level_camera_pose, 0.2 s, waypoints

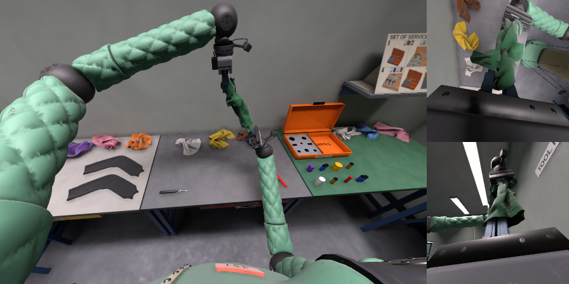R 149 398 524, -58 -81 7, 13 0 99, 2. L 48 248 567, 9 100 0, 0 0 -100, 18. Base. Head -5 44. Camera 1581, 0 70 71, 100 0 0
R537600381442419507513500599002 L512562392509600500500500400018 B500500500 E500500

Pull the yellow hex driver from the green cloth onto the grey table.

R537599384442419507513500599004 L512562392509600499500499400010
